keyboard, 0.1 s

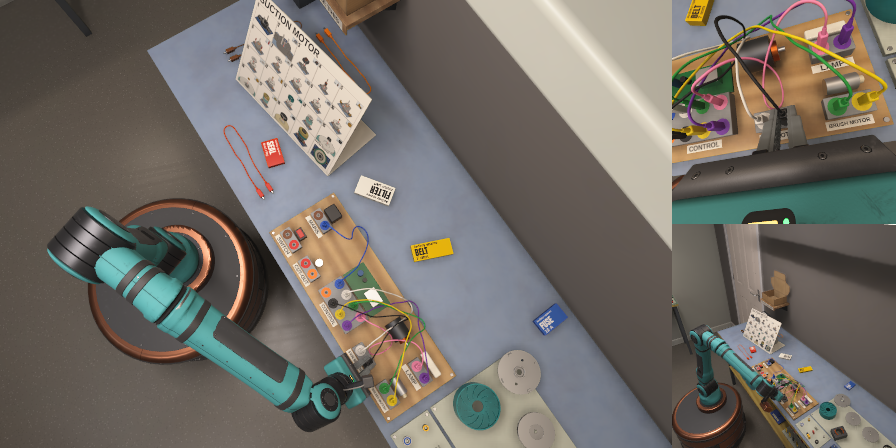R 66 1210 -74, 53 78 34, 54 0 -84, 11. Base. Camera 1268, -1 97 23, 100 1 0

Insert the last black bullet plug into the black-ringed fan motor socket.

> f3 x11
